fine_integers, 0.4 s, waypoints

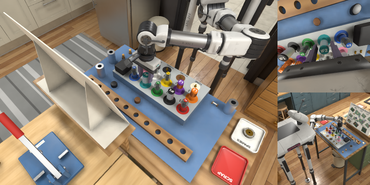R 708 -28 974, 0 0 -100, 0 -100 0, 43. Base. Camera 1123 299 1572, -45 -39 -80, -66 75 0
70777,-2789,97369,-31399,48,11,4283,0,0,0

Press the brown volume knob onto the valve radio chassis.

73783,-2260,100839,-31299,2479,2,4283,-15,-23,-3
